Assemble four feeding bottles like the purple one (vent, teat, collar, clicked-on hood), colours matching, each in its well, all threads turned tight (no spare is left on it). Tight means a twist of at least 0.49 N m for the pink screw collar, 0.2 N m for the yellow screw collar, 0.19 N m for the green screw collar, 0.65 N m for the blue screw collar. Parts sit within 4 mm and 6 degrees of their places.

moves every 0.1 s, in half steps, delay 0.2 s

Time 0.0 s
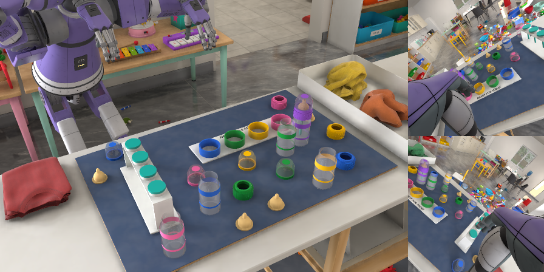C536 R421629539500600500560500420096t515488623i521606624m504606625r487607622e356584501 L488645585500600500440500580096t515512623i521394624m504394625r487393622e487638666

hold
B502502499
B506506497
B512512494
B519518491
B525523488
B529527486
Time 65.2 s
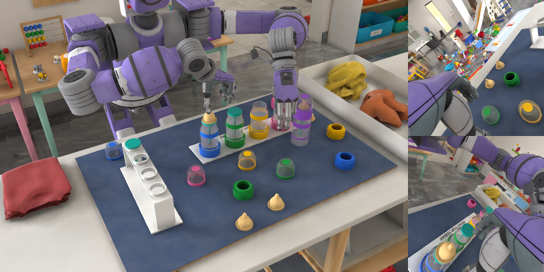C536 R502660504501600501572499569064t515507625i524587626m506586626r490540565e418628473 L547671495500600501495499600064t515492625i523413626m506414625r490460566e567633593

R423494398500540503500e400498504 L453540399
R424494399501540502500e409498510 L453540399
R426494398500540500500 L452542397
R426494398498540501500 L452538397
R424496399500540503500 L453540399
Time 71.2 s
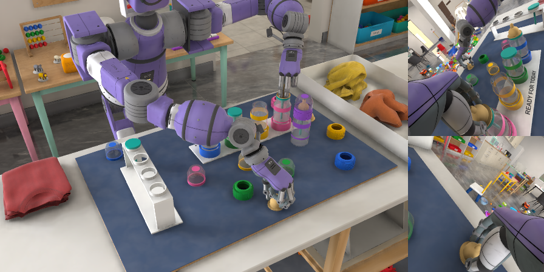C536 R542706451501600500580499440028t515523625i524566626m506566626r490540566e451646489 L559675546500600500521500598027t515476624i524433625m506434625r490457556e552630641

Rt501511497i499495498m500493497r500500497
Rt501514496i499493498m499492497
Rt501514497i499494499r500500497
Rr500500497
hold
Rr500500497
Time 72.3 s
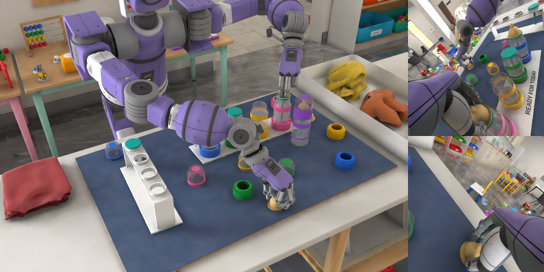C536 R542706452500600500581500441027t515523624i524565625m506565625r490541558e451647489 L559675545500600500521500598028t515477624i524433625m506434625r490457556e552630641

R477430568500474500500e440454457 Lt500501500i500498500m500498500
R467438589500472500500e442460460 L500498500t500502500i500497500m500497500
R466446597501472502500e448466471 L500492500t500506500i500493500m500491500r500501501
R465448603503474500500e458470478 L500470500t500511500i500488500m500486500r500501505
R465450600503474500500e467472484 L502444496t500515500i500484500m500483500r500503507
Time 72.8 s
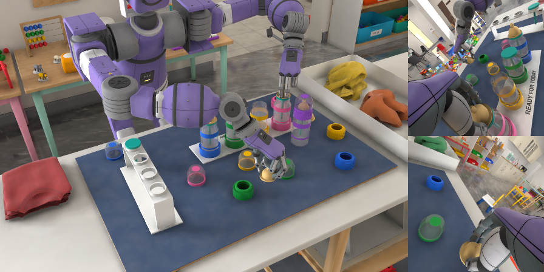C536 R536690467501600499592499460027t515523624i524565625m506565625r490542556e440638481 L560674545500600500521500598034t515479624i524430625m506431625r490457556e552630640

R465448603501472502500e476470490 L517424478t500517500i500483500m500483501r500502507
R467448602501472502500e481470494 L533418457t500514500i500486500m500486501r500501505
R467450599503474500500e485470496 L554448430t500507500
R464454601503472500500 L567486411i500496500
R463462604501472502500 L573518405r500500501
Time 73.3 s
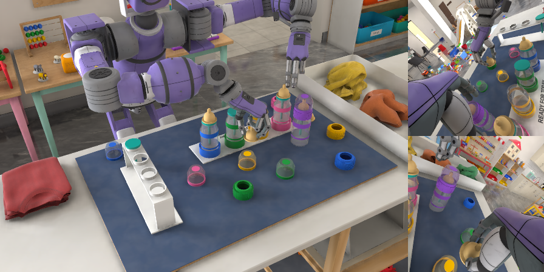C536 R527676495501600499599499484027t515523624i524565625m506565625r490542556e431629477 L565657539500600500521500598079t515501624i524407625m506407626r490460565e557630633

R465476603501474502500 L572540411
R470490592501472502500e508486504 L566564417
R477502568501474502500e508492504 L559582427
R488502538t500513497r499501500e507502503 L555588432
L557592431
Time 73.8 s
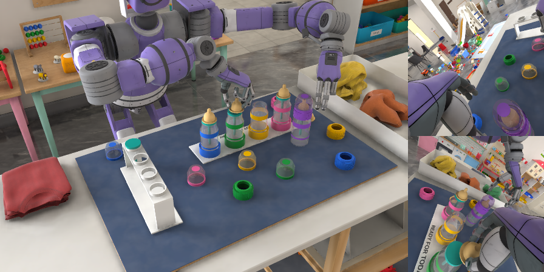C536 R518669521501600499600499509027t515523624i524565625m506565625r490542556e430624477 L583667515499600500521500598082t515501624i524405625m506405626r490460566e566633607

R501502502501498502500 L555594432
L553592433e489530405
R500500500 L544582447e485528413
L534564461e483522427
L518538480
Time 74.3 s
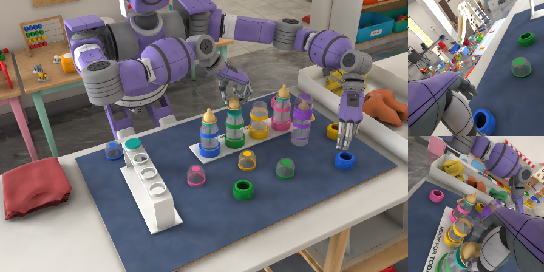C536 R517669524500600500599500514027t514523624i524565625m506565625r489543556e431624477 L597690496499600500521500598082t515501624i524405625m506405626r490460566e566641583

L508516494
hold
hold
R503514500 L501524502t500497500i500503500m500502500
R506526501 L501546502t500492500i500508500m500508500
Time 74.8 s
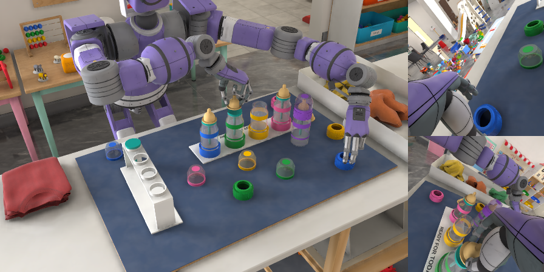C536 R517669524500600500599500514027t514523624i524565625m506565625r489543556e431624477 L600697493500600500521500598082t515501624i524405625m506405626r490460566e563644573

R504526502 L500546500t500488500i500512500m500511500
R500518500 L500530500t500488500i500512500m500512500
R500508500 L500514500499500498500t500489500i500512500m500512500
R500504500 Lt500490500i500511500m500511500
Lt500499500i499500500m500500499
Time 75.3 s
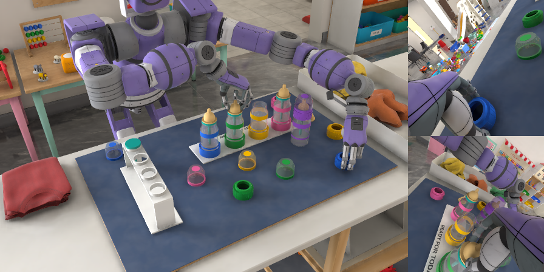C536 R518674524500600500599500514027t514523624i524565625m506565625r489543556e432627477 L600706493500600500521500598056t515489624i524418625m506418626r490460566e562648572

Lt501493500i499500500m500500499r500500498
Lt501487498i499503499m500502498r500500497
Li500505499m500504499
R500504500500500500500t499513497i499494498m501494498 Lt501487499i500509499m500508499r500500497
Lr500500497
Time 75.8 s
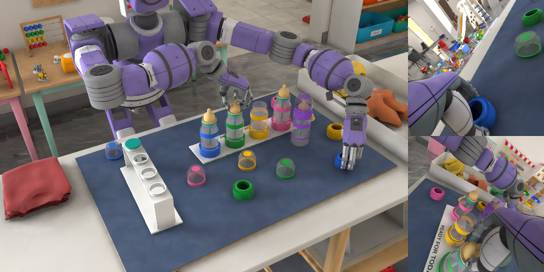C536 R518674524500600500599500514027t514523624i524565625m506565625r489543556e432627477 L600706493500600500521500598052t515486624i523419625m506419625r490460564e562648572

Lt500488499
Lt500486498r500500497
Rt500510498i500496499m500495499 L500496500
Rt500503500i500499500m500498500 L498470504
R500502500500500500500t500499500i500501500m500501500 L496436508i499507499r500499498
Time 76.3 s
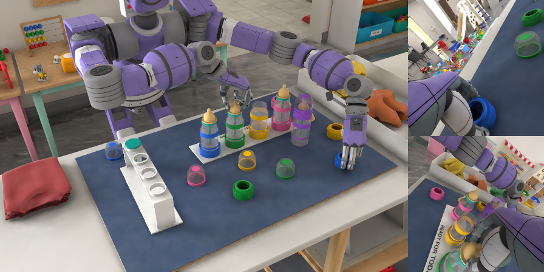C536 R518674524501600500599499514027t514523624i523564625m507565625r489543556e432628477 L600706493500600500521500598051t515487624i524420625m506421625r490460559e562648572

Rt500499500i500501500m500501500 L489408520
R500500500t500499500i500502500m500502500 L480392534
Rt500498500i500503500m500503500 L472390547t501486499r500499499e516452575
R500494500t500495500i500508500m500508500r500499502 L466392553e510454574
R499474498500504500500t501490500i500513500m500513500r500499505 L466396556e507460561
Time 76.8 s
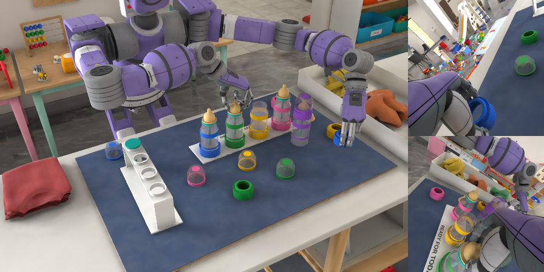C536 R518674524500600500599500514032t514520624i524566625m507567626r489543556e432628477 L597684498501600499521500598051t515487624i524420625m506421625r490458557e566641582

R494452495500508500500t501486500i500517500m500516500 L469400553
R475442478500510500500t501484500i500518500m500517500r501499505 L473414546
R456442458500512500500t501489500i500513500m499512500r501499505e442466484 L478436535
R437462442500512500500t500495500e420478480 L488464518
R428480433500512500500r500499503e406494481 L496488505e501494502
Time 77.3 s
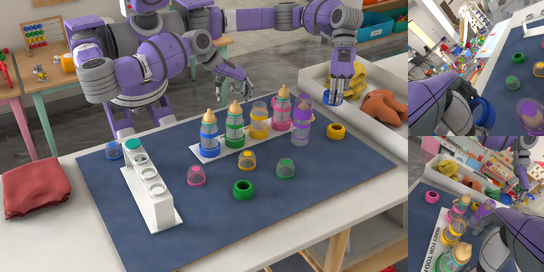C536 R514664521501600500600499508070t515503624i524588625m507588626r490542562e429623477 L589658512501600499521501598051t515487625i524420625m506421625r490458557e567631599

R423492429501512502500t500501500e401504484 Le501502494
R423492429501512502500e399504493
R422490428498512501500
R427492431498510501500
R437492442501512502500
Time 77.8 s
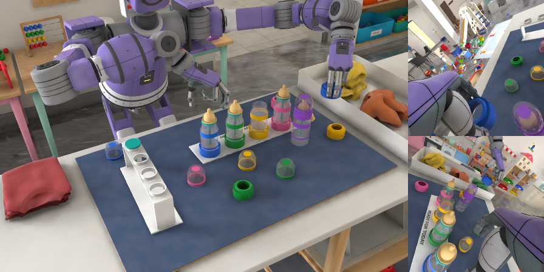C536 R494659502501600500600499496076t515501624i524592625m506592626r490540566e403621473 L588655514500600500521500598051t515487625i524420625m506421625r490458557e567630600

R452494456501512502500
R476498476
hold
R500500500
R500500500
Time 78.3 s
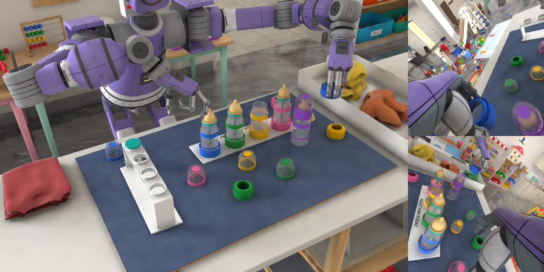C536 R481657491501600500599499488076t515501624i524592625m506592626r490540566e385623474 L588655514500600500521500598051t515487625i524420625m506421625r490458557e567630600

hold
R500502500 L500502500
Re498492501 Le500492500
Re497486502 Le500486503
R502502499e497484502 Le498482504
Re497486502 Lt502486498m500506499r500499499e499478506
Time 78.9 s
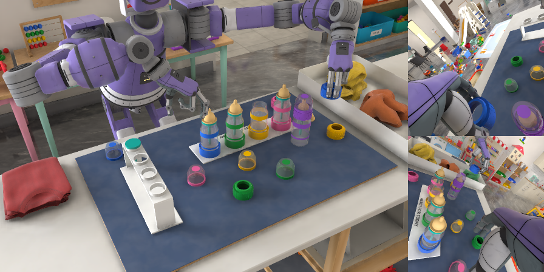C536 R481657491500600500599500488076t515501624i524592625m506592626r490540566e385622475 L588655514500600500521500598051t515487625i524420625m506421625r490458557e567629601

R500502500e497482502 L499502498e498474504
Re495482503 L500504500e498474504
Re496478505 Le498470504
Re498478504 Le498470504
Re498482504 Le497474502
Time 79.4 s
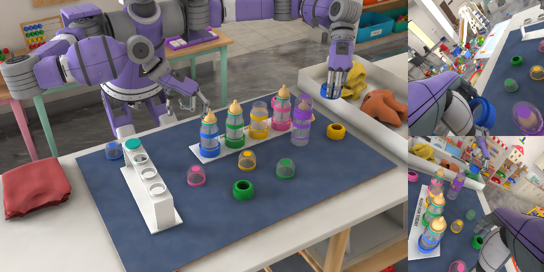C536 R481657491500600500599500488076t515501624i524592625m506592626r490540566e384617475 L588655514500600500521500598051t516487624i524420625m506421626r490457556e566623602

R500500500e498480504 Le497470502
Re499476506 L500498500e497468502
Re499480506 Le497474500
R500500500 Le499482498
Re500488503 L500498500e500484500
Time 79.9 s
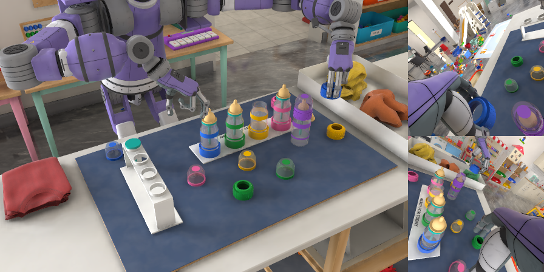C536 R481657491500600500599500488076t515501624i524592625m506592626r490540566e383611477 L588655514500600500521500598051t516487624i524420625m506421626r490457556e566615603

R500498500e500488503 Le500488500
hold
hold
hold
hold
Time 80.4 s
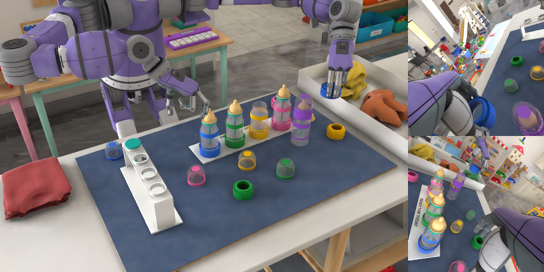C536 R481657491500600500599500488076t515501624i524592625m506592626r490540566e383608478 L588655514500600500521500598051t516487624i524420625m506421626r490457556e565611603

hold
Lt500486499
B493500500
B480500500
B467500500
B461500500
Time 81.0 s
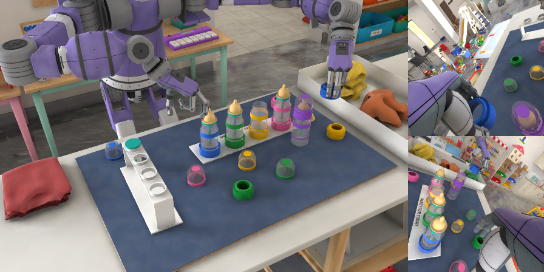C536 R481658492500600501599500488076t515501624i524592625m506592626r490540566e383608478 L587656515500600500521500598051t515487625i524420625m506421626r490457556e565611604

B465500500
B480500500
B494502500
B502508500
B503516500
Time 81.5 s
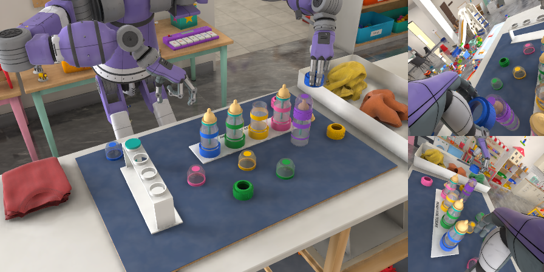C536 R472657508501600500599499488076t515501624i524592625m506592626r490540566e375608493 L579655531501600499521501598051t515487625i524420625m506421626r490457556e557611619

B500523500
L502500506500500500500 B499528501
B499531501
L502500499 B499531500
B499528499
